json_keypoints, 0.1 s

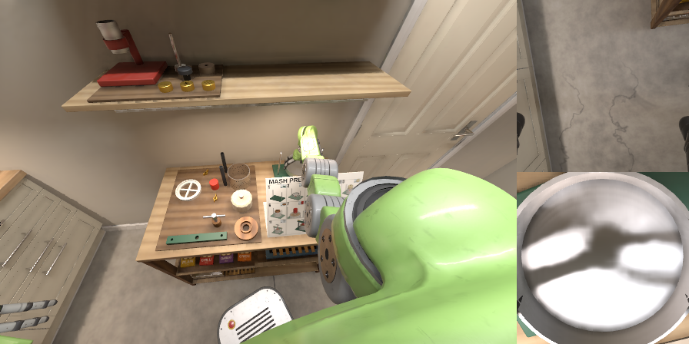R 577 -552 930, 7 -6 -100, -63 -78 0, 126, tips 19 -78 144, 18 77 144, -18 75 145, -18 -75 144. L 421 538 1077, 27 7 -96, -49 -85 -19, 126, tips 18 74 147, 18 -74 147, -18 -74 147, -18 74 147. Base. Head -28 50. Camera 102 -37 1675, 57 -30 -77, -47 -88 0
{"right": {"points": [568.2, -544.1, 1049.5, 623.1, -495.1, 929.8, 530.8, -608.3, 930.3], "thumb": [18.7, -77.5, 143.7], "index": [18.4, 76.8, 144.1], "middle": [-18.4, 75.0, 144.7], "ring": [-18.4, -75.5, 144.5]}, "left": {"points": [388.8, 530.5, 1192.3, 385.5, 476.0, 1062.8, 456.5, 600.5, 1091.1], "thumb": [18.4, 74.0, 146.6], "index": [18.4, -74.1, 146.5], "middle": [-18.4, -74.1, 146.5], "ring": [-18.4, 74.1, 146.5]}, "base": [0.0, 0.0, 0.000], "head": [-0.488, 0.871]}

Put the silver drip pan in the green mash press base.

{"right": {"points": [569.2, -543.6, 1050.4, 623.5, -495.7, 930.9, 534.0, -607.5, 931.2], "thumb": [17.7, -45.5, 150.7], "index": [19.4, 29.8, 151.1], "middle": [-17.4, 33.0, 151.7], "ring": [-17.4, -29.5, 151.5]}, "left": {"points": [388.9, 530.7, 1192.0, 385.6, 476.0, 1062.6, 456.7, 600.5, 1090.8]}, "base": [0.1, 0.0, 0.000], "head": [-0.485, 0.871]}
